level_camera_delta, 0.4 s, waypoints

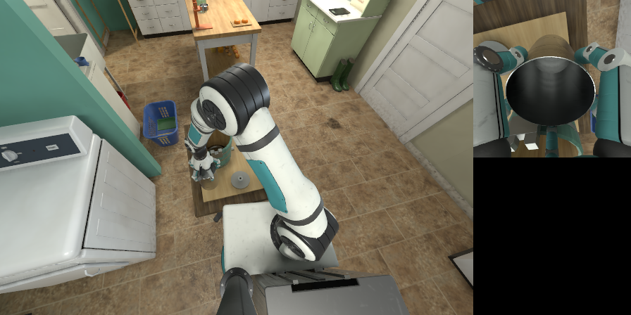R -161 805 396, 0 100 0, -61 0 79, 103, tips 0 -62 147, 56 -19 146, 34 46 146, -35 47 147, -58 -19 147. Base. Camera 1039, 0 86 51, 100 0 0

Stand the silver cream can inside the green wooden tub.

R501335505500500500485t500508500i484506498m490487498r509487498l517506499
